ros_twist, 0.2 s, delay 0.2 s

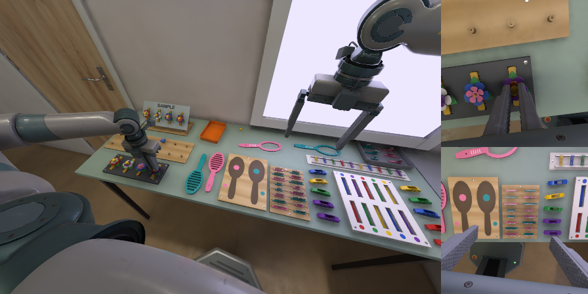R 510 -109 296, 0 0 -100, 0 -100 0, 128. L 374 451 38, 0 0 -100, 15 -99 0, 14. Base. Camera 127 29 594, 63 25 -74, 36 -93 0

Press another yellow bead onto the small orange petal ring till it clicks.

right_twist: {linear: {x: 0.001, y: -0.002, z: 0.000}, angular: {x: 0.00, y: 0.00, z: 0.00}}
right_gripper: {position: 0.128}
left_twist: {linear: {x: 0.000, y: 0.000, z: -0.003}, angular: {x: 0.00, y: 0.00, z: 0.00}}
left_gripper: {position: 0.000}
cmd_vel: {linear: {x: 0.000, y: 0.000}, angular: {z: 0.00}}
